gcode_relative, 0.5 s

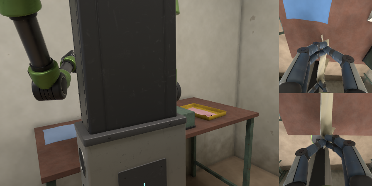R 367 -41 223, 0 -1 -100, 15 -99 1, 0, tips 0 -7 143, 12 6 144, -12 6 145. L 561 -39 224, 0 1 -100, 7 -100 -1, 0, tips 0 3 142, 12 -4 145, -12 -4 145. Base. Camera -555 184 474, 88 -43 -20, -44 -90 -4

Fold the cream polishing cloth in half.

T1 G91 G1 X-0.8 Y-1.2 Z28.1 A0.2 B-0.1 C0.4 S0.5
T2 G91 G1 X0.0 Y0.7 Z28.0 A-0.1 B-0.1 C0.7 S0.3
